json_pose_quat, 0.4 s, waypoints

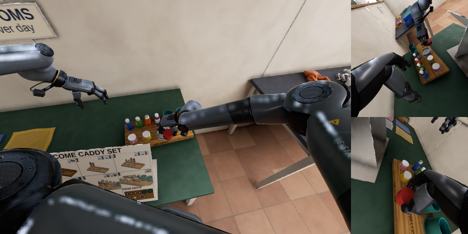R 479 166 114, 0 0 -100, 4 100 0, 46, tips 16 14 123, 26 77 125, 6 76 125, -13 42 57. L 439 499 279, 0 0 -100, -61 80 0, 83, tips 17 3 124, 28 -96 125, 6 -97 125, -13 -40 67. Base. Head 16 52. Camera 122 23 735, 59 17 -79, 28 -96 0
{"right": {"position": [0.479, 0.166, 0.114], "rotation": [0.000, 0.021, 1.000, 0.002], "gripper": 0.046, "thumb": [0.016, 0.014, 0.123], "index": [0.026, 0.077, 0.125], "middle": [0.006, 0.076, 0.125], "ring": [-0.013, 0.042, 0.057]}, "left": {"position": [0.439, 0.499, 0.279], "rotation": [0.000, -0.319, 0.948, 0.000], "gripper": 0.083, "thumb": [0.017, 0.003, 0.124], "index": [0.028, -0.096, 0.125], "middle": [0.006, -0.097, 0.125], "ring": [-0.013, -0.040, 0.067]}, "base": [0.000, 0.000, 0.000], "head": [0.282, 0.907]}

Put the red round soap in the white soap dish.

{"right": {"position": [0.510, 0.202, 0.104], "rotation": [0.002, 0.021, 1.000, 0.003], "gripper": 0.031, "thumb": [0.017, 0.025, 0.122], "index": [0.025, 0.072, 0.124], "middle": [0.006, 0.070, 0.124], "ring": [-0.013, 0.041, 0.057]}, "left": {"position": [0.439, 0.498, 0.280]}}
